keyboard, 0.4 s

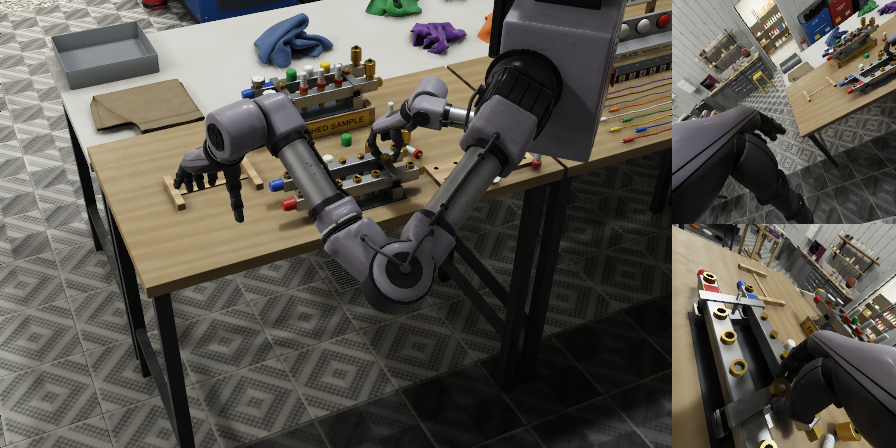R 119 1243 1886, -1 100 -1, -88 0 47, 26, tips 12 26 124, 22 66 126, 5 67 126, -12 43 56, -28 40 51. L -198 877 1204, 0 100 0, 56 0 -83, 96, tips 15 12 123, 26 -105 124, 5 -106 125, -16 -106 122, -40 -102 103. Base. Camera 1335, 0 61 79, 100 1 0

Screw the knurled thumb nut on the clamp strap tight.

R> d6 r20 w6 e2 z9 thumb 2 -2 0 index 0 6 0 middle 0 2 -1 ring 0 -3 6 little 0 0 3
